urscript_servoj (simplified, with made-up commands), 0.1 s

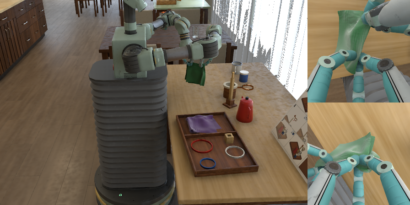R joints 99 3 -92 83 -93 87 -64, 447 139 177, -17 32 -93, 41 -83 -37, 0, tips 0 -5 148, 5 3 148, -11 6 147. L joints 98 57 -86 140 -114 88 0, 374 162 177, 19 -31 -93, 48 -80 37, 0, tips 0 5 148, 12 -6 147, -5 -4 148. Torso joints 318. Base. Camera 115 -1661 883, 1 88 -47, 100 -3 -2
right: servoj([1.7244, 0.0553, -1.6060, 1.4465, -1.6211, 1.5098, -1.1198])
right: rq_move(255)
right: set_thumb([0.000, -0.005, 0.148])
right: set_index([0.005, 0.003, 0.148])
right: set_middle([-0.011, 0.006, 0.147])
left: servoj([1.7072, 0.9926, -1.4950, 2.4380, -1.9958, 1.5446, -0.0072])
left: rq_move(254)
left: set_thumb([0.000, 0.005, 0.148])
left: set_index([0.012, -0.006, 0.147])
left: set_middle([-0.005, -0.004, 0.148])
set_torso([0.318])
set_base([0.000, 0.000, 0.0000])

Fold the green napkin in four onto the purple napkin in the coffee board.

right: servoj([1.8719, 0.1320, -1.5902, 1.5752, -1.6324, 1.5850, -0.8694])
right: rq_move(238)
right: set_thumb([0.000, 0.012, 0.139])
right: set_index([-0.014, -0.008, 0.134])
right: set_middle([0.009, -0.005, 0.135])
left: servoj([1.8041, 0.9540, -1.4205, 2.3411, -1.7752, 1.5419, -0.2505])
left: rq_move(243)
left: set_thumb([0.000, -0.011, 0.138])
left: set_index([-0.006, 0.004, 0.136])
left: set_middle([0.013, 0.007, 0.134])
set_base([0.000, 0.000, 0.0003])
